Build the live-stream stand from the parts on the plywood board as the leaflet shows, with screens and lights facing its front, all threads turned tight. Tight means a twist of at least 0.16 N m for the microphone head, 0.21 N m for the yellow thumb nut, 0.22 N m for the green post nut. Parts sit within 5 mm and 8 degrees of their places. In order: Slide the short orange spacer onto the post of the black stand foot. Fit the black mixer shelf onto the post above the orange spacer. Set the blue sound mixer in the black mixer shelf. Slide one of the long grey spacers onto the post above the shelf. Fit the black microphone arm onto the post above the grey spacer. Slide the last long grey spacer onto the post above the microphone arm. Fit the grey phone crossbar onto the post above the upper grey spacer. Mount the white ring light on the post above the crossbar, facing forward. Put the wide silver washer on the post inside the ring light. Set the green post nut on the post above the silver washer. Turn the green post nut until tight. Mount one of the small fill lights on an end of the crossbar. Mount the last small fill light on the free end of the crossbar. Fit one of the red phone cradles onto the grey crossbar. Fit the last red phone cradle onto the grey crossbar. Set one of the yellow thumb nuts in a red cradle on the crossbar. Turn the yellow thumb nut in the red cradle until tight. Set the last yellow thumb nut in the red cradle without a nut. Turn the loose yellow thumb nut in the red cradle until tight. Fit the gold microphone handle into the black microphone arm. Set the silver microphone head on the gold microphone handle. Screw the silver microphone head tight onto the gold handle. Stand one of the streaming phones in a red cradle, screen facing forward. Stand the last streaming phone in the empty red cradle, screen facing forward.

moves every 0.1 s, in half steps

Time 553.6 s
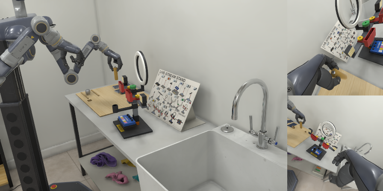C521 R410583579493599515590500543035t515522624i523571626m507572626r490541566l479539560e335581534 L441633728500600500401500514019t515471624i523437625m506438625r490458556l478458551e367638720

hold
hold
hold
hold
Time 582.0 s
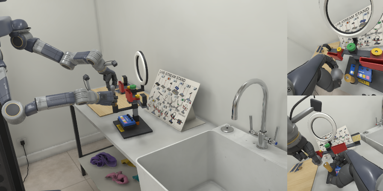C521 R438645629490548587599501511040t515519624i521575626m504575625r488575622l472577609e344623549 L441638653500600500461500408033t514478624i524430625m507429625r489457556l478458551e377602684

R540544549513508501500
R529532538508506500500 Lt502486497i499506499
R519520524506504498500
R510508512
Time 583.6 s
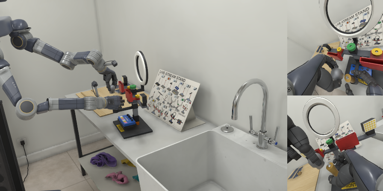C521 R444656646493542591600500507040t515519624i521575626m504575625r488575622l472577609e351626563 L441638653500600500461500408033t515478624i524430625m507429625r489457556l478458551e377602684

hold
hold
hold
Rt500505500i500494500m500495500r500494500l500495500
hold
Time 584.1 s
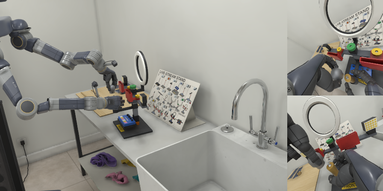C521 R444657647494542591600500507036t515521624i521572626m504572625r488572622l472574609e351626564 L441638653500600500461500408033t515478624i524430625m507429625r489457556l478458551e377602684

Ri500494500m500495500r500494500l500495500
Rt500504500i500494500m500495500r500494500l500495500
Rt500504500i500494500m500495500r500494500l500495500
Rt500504500i500494500m500495500r500494500l500495500
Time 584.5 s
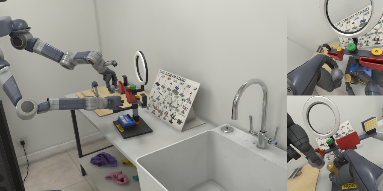C521 R444657647493542591600500507024t515526624i521564626m504566625r488564622l472568609e351626564 L441638653500600500461500408033t515478624i524430625m507429625r489457556l478458551e377602684

Rt500504500i500494500m500495500r500494500l500495500
Rt500499500i500498500m500495500r500494500l500495500
Rt500499500m500495500r500494500l501495500
Rt501508498i500494498m500499499l501494500
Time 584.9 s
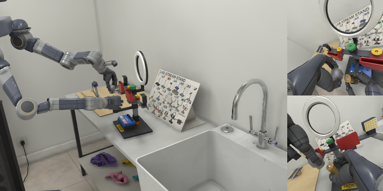C521 R444657647494542591600500507022t515525625i521562626m504562626r488557622l472562609e351626564 L441638653500600500461500408033t515478624i524430625m507429625r489457556l478458551e377602684

Rt502523493i500487496m500497498
Rt504534487i499482493m500494496l500497500
Rt504535485i499480492m500491496r500495498
R497498503t504534486i498479492r500493497l500499500
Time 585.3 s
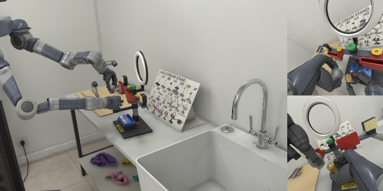C521 R444657647494542591600500507018t515529624i522562626m504562625r488557622l473558609e351626564 L441638653500600500461500408033t515478624i524430625m507429625r489457556l478458551e377602684

hold
hold
hold
hold
L501498496
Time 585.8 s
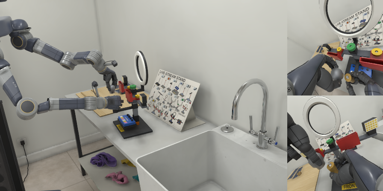C521 R444657647494542590600500507018t515529624i519562626m504562625r487557622l473558609e351626564 L441638653500600500461500408033t515478624i524430625m507429625r489457556l478458551e377602684

L505500488
L508500483499498498500
L507502481
L506504486499500498500t500486497m499507499
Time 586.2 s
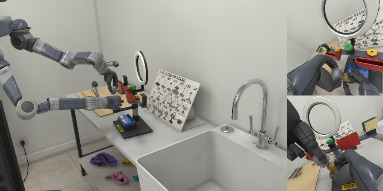C521 R444657647494542591600500507018t515530624i519562626m504562625r487557622l473558609e351626564 L443639650501600500462500408033t515478624i524430625m507429625r489457556l478458551e378599680

L504506491
Rt503533486i501478491 L501504496
hold
L496502501
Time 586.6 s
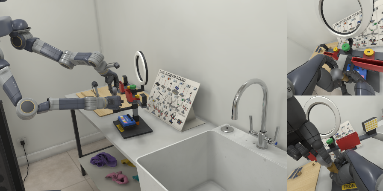C521 R444657647494542591600500507018t515529624i520562626m504562625r487557622l473558609e351626564 L444640648501600500462500408033t514478624i524430625m506429626r489457556l478458551e378599678

L496506501
L497508503
L499506502500508500500
L499502502500544500500
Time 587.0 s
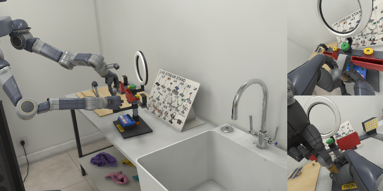C521 R444657647494542590600500507018t515529624i520562626m504562625r487557622l473558609e351626564 L444641648501600500460500409033t514478624i524431625m506430626r489457556l478458551e377600679

L499500502500584500500e487540587
L497500505498604501500
L497500505498608501500
L497500503500610500500e468524596
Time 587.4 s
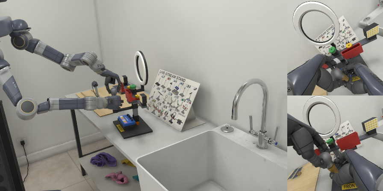C521 R444657647494542590600500507018t515529624i520562626m504562625r487557622l473558609e351627564 L444641648500600499414499448033t515478624i524431625m506430626r489457556l478458551e373608698

L496500501500612500500
L496500501498608501500
L497500503498602499500e486494556
L499500502498598499500
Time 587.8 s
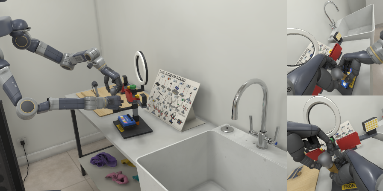C521 R444657647494542590600500507018t515529624i520562626m504562625r487557622l473558609e351626564 L444642648499600499407499536033t515478624i524431625m506430626r489457556l478458551e368609714

L499500502498596501500
Rt502533486 L499500502498594501500e520466505
L499500502500592500500
L499500502500588500500
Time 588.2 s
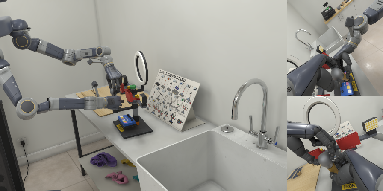C521 R444657647494542590600500507018t515529624i520562626m504562625r487557622l473558609e351626564 L444642648498600501453498588033t515478624i524430625m506430626r489457556l478458551e372603715

L499500502498558499500
L499500502498522499500
Lt498487497
hold
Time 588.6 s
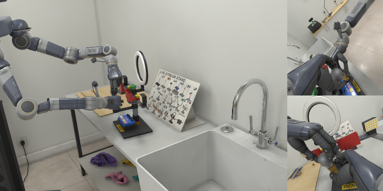C521 R444657647494542590600500507018t515529624i520562626m504562625r487557622l473558609e351626564 L444642648498600500477500597033t515478624i524430625m506430626r489457556l478458551e375600711

Lt499489498i499505499m500505498
L496498501499498498500t500496499i500502499m500502499
L496498501501496496500t500501500i500499500m500499500
Lt500502500i500498500m500498500
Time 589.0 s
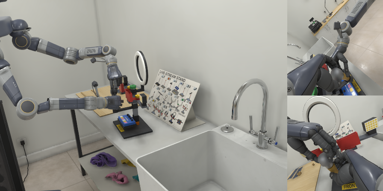C521 R444657647494542590600500507018t515529624i520562626m504562625r487557622l473558609e351626564 L444642648500600500475500597035t515479624i524429625m506428626r489457556l478458551e374601712

L496498501499496498500t500503500i500497500m500497500
L496498501500464500500t500504500i500496500m500496500
L496500501501426502500t500504500i500494500m500495500r500502503l500501501e467548507
L496498499500408500500i499496500r500502506l501502505e457572481
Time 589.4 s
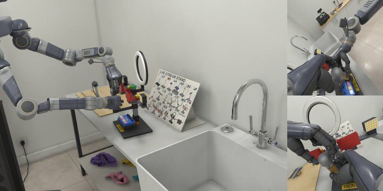C521 R444657647494542590600500507017t515529624i520562626m504562625r487557622l473558609e351626564 L444642648499600501449499586043t515483624i524425625m506424626r490458556l478458551e370606714

L498498501499402498500r500501504l500502504
L498498499502398499500r500499505l501502506
L499498498502396499500r500500505
L499498498502394499500m501500499l501501504
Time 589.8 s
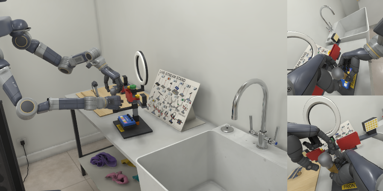C521 R444657647494542590600500507017t515529624i520562626m504562625r487557622l473558609e351626564 L444641648499600500404499527047t515484624i523422625m506422626r490459563l478461557e366615708

L498498499502392499500r500501503
L498498499502390499500
L498500499502390499500
L498498499502392499500t500495500i500504500m500504500
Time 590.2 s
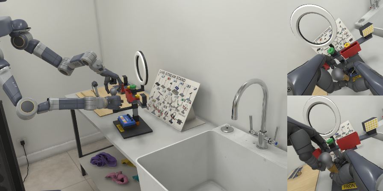C521 R444657647494542590600500507017t515529624i520562626m504562625r487557622l473558609e351626564 L444642648500600499415500447047t515484624i523422625m507422625r490460566l479461559e371612692

L496498499502396501500e534440404
L496498499502412501500i500504500m500504500
L496498501500452500500t500501500i500504500m500504500
Lt501499500i501500500m499500500
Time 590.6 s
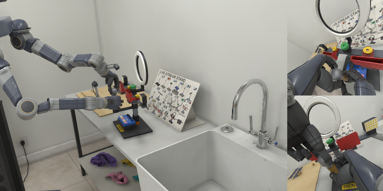C521 R444657647493542591600500507017t515529624i520562626m504562625r487557622l473558609e351626564 L444642648500600500461500408039t514481624i523427625m507427625r490460566l479461559e376602676

Lt501494499i500501500m500501500r500500499l500499499
L496498501500514500500t501487498i500504499m500504499r500500497l501500498
Rt501533486m501492497r501493497 L498498501500552500500t501485497i499506499m500506498l501500497
L499498502500588500500r500500497l501499497
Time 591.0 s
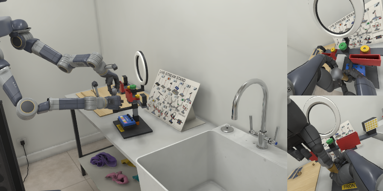C521 R444657647494542591600500507017t515529624i520562626m504562625r487557622l473558609e351626564 L444642648500600500446499416034t515478624i524429625m506429625r490460564l479461557e374606680

L497498505500604500500t500487498i499506499m500506499r500500497l501499497e474548592
L497498505500608500500
L497498503500610500500r500500497l500500498e470528587
L496498501499610498500l500500498
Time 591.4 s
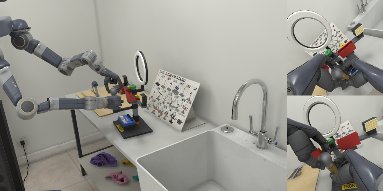C521 R444657647494542590600500507018t515529624i520562626m504562625r487557622l473558609e351626564 L444642648499600501402499481034t516478624i523429625m506429625r490460561l479460554e368614699

L498498501498608499500r500499497l500500498
L498498501498608499500
L499498502498604499500t499487497r500499498l500499498
L499498502498602499500t499489497i500505499m500505498l500499499
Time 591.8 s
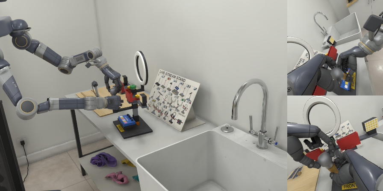C521 R444657647494542590600500507018t515529624i521562626m504562625r487557622l473558609e351626564 L444642648500600501418499558034t516477624i523429625m506429625r490459558l479460552e366614710

L499498502498602501500t500495499i500502499m500502499e534452509
L499498502500600500500t500501500i500499500m500499500r500500501l500501501
L500496500498572499500t500502500i500498500m500498500
Lt499504500i500498500m500497500
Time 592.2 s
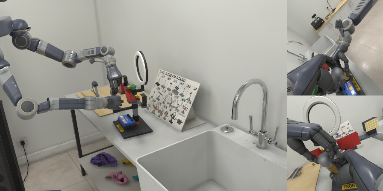C521 R444657647494542590600500507018t515529624i521562626m504562625r487557622l473558609e351626564 L444642648500600501473499596037t517479624i524427625m506427625r490459558l478460552e373605709

L496498501498478501500t499504500i500497500m500496500e493506512
L496498499500432500500t499504500i500496500m500496500r500500502l501500502e468540513
L496498499500408500500i500497500r500502503l501502503e459558495
L498498501500400500500r500501506l501501505
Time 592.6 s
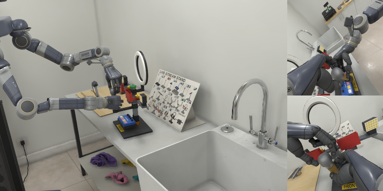C521 R444657647494542590600500507018t514529624i521562626m504562625r487557622l473558609e351626564 L444642648500600501437499578045t516483624i524423625m506423625r490460560l479461554e367612711

L500498500500398500500
L499498498500398500500
L498500499502396499500r500500502l500500501
L498500499502392499500r500500502l500500501
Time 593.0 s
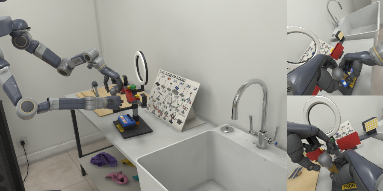C521 R444657647494542590600500507018t514529624i521562626m504562625r487557622l473558609e351626564 L444642648499600500401499511046t515483624i524423625m506423625r490460565l479461558e365617704

L499498498502390499500l500500501
L500498500502390499500
L498498501502390501500t500495500i500504500m500505500l500499501e538452411
L496498499502394501500
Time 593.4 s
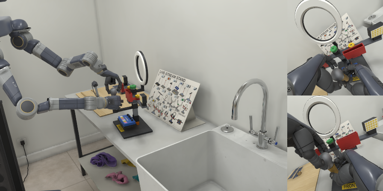C521 R444657647494542591600500507018t514529624i521562626m504562625r487557622l473558609e351626564 L444642648500600499425499434045t515483624i524423625m506423625r490460566l479461559e371611686

L496498499502404501500i500504500
L496498499502442501500t500501500i500504500m500504500
L496496501502480499500t500499500i500499500m500501500
Lt501494499i500501500m500502499r500500499l500500499
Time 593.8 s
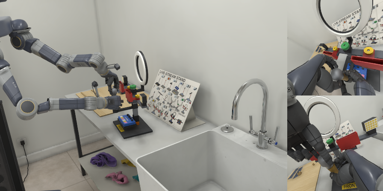C521 R444657647493542591600500507018t514529624i521562626m504562625r487557622l473558609e352626564 L444641648500600500462500407038t515482624i524428625m506429625r490460566l479461560e375603674

L497498503t501487498i499503500m500503499r500500497l501500497
L497500503500508500500t501485497i499505499m500505498
L499500502500544500500t501487498r500500497
L499500502500580500500t501487497i500506499m500507498r500500497l500500498e483548575
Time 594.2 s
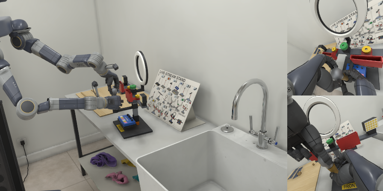C521 R444657647494542591600500507018t514529624i521562626m504562625r487557622l473558609e352626564 L444642648500600500449500414034t515478624i523429625m506429624r490460563l479461557e374606677

L497500503500600500500l500500498
L497500503500608500500r500500497l500500498
L497500503500610500500t500487498r500500497l501499498
L497500503498612501500e470522581
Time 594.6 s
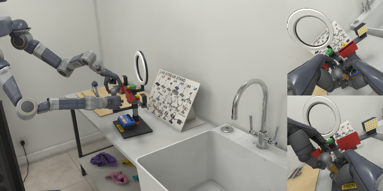C521 R444657647494542590600500507018t514529624i521562626m504562625r487557622l473558609e351626564 L444642648499600501403500475034t516478624i524429625m506430624r490460560l479460554e367616696

L498500501498610501500t499487498r500499497l500499498
L499500502498608499500
L499500502498604499500
L499500502498602499500r499499499l500499499
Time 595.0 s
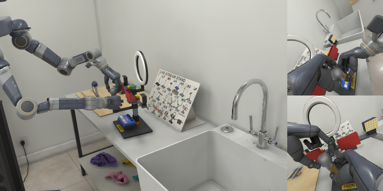C521 R444657647494542590600500507018t514529624i521562626m504562625r487557622l473558609e351626564 L444642648499600501415499553034t516478624i524429625m506429625r490459557l479459552e365616708

L499500502498602499500t499493499i499503500m500503500r500499500l500500499
L499500502498600501500t500501500i500501500m500501500r500500501l500500501
L498498501498584501500t500502500i500499500m500499500r500501501l500501501
L498498501498544499500t500503500i500498500m500497500r500501500
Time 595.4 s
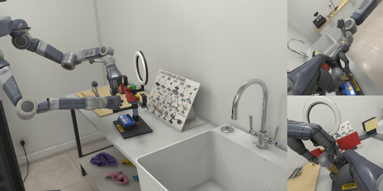C521 R444657647494542590600500507018t514529624i521561626m504562625r487557622l473558609e351626564 L444642648500600501470499595036t517479624i524428625m506429625r490459558l478459553e372607707

R498500499500500500500 L498498501499496498500t500504500i500496500m500496500
L496498501500446500500i500496500m500496500e477526521
L496500501500412500500
L496498499500402500500t499502500m500498500r500500503l501501502
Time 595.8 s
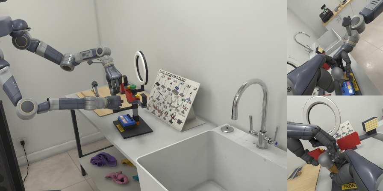C521 R444657647494542590600500507018t514529624i521561626m504562625r487557622l473558609e351626564 L444642649500600501441499581044t516483624i524424625m506424625r490460558l478460553e368612710

L498498499500400500500t499501500i500499500r500501504l501502503
L499498498500398500500m500499500r500500507l501501505
L499500496500396500500r500499504l500500504
L499500498502392499500m500499500r500499503
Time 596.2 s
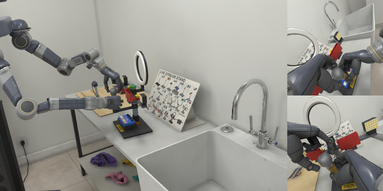C521 R444657647494542590600500507018t514529624i521561626m504562625r487557622l473558609e351626564 L444642648499600500402499517046t516484624i524423625m506423625r490460564l479461557e365617705

L498500501502390499500r500500502l500500502e528482430
L498498501502390499500
L500498500502390499500t499496500i500503500m500503500
L498498499502394501500t499495500i500505500m500505500
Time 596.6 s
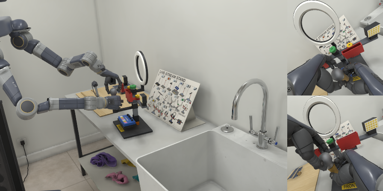C521 R444657647494542590600500507018t514529624i521561626m504562625r487557622l473558609e351626564 L444642648500600499421500439046t515484624i524423625m506423625r491460565l479461559e371612688

L496498499502398501500t500495500
L496498499502430501500t501501500i500505500m500505500
Lt501497500i499501500m500500499
L497498503500496500500t501492499i499502500m500501500r500499498l500500499
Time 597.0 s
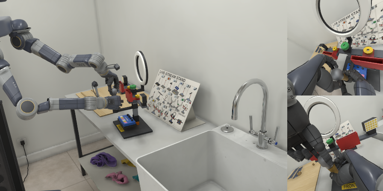C521 R444657647494542590600500507017t514529624i521562626m504562625r487557622l473558609e352626564 L444642648499600500461500408038t515482625i524429625m506429625r491460566l479461559e375603674

L497498503500502500500t501485498i499505499m500505499r500500497l501500497
L497498503500532500500t501484497i500506499m500506499e497518534
L499498502500572500500t501485497i500508498m500507498r500500497
L499500502498598501500r500500497l501500497
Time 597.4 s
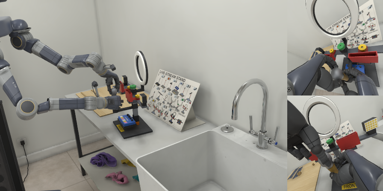C521 R444657647494542590600500507018t515529624i521562626m504562625r487557622l473558609e352626564 L444642648499600500439500421034t515478624i524429625m506429625r491460562l479461557e373608682

L497500503498608501500
L497498503500610500500i499507499r499500497e469534591
L497498503499612498500m500505499r499500497l500500498
L499498502498610499500
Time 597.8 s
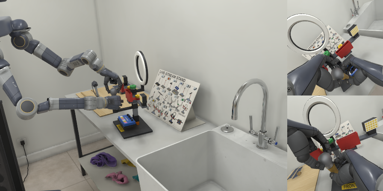C521 R444657647494542590600500507018t515529624i521562626m504562625r487557622l473558609e351626564 L444642648499600501400499492033t516478624i524430625m506430625r490460559l479461554e367616700

L498498501498608499500t499487498r500499498l500499498
L498498501499606498500t499489498i499506499m500505499
L499498502499602498500t499490498m500504499l500499499
Rt502533486r502493497 L499498502498602501500t500495499i500503499m500502499
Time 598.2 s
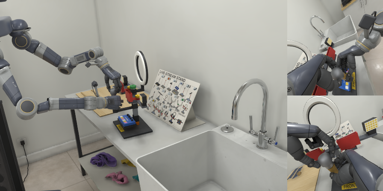C521 R444657647494542590600500507018t514529624i521562626m504562625r487557622l473558609e351626564 L444642648500600502424499565034t516478625i524429626m507429625r490459557l479460552e366614709

L499500502498602501500t500499500i500501500m500501500e541444505
L498498501498592499500t500501500i500499500m500499500r500501500l500501501
L498496501498554499500t500502500i500498500m500498500
L498498501498518501500t499504500i500497500m500496500
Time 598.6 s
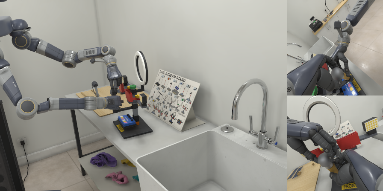C521 R444657647494542590600500507018t515529624i521561626m504562625r488557622l473558609e351626564 L444642648501600501475499597037t516479625i524427626m507428625r490460557l478461552e373605709

Lt499505500i500495500m500494500r500500502l501500501
Li500495500r500500503l501500503
R496498501 Li500497500m500498500r500501504
L498498501500490500500r500499505l500501503
